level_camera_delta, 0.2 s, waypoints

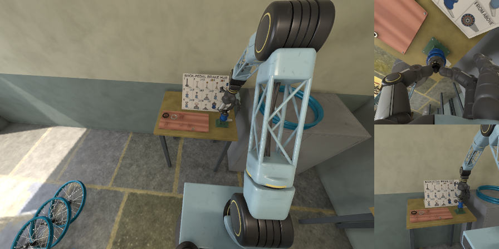R 279 729 680, -1 100 0, 87 0 49, 11, tips 0 -20 158, 30 94 176, 0 15 160, -30 95 176. Camera 867, 0 79 61, 100 0 0

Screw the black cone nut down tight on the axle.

R501502501500556500489t500505498i500500500m500493496r500500500
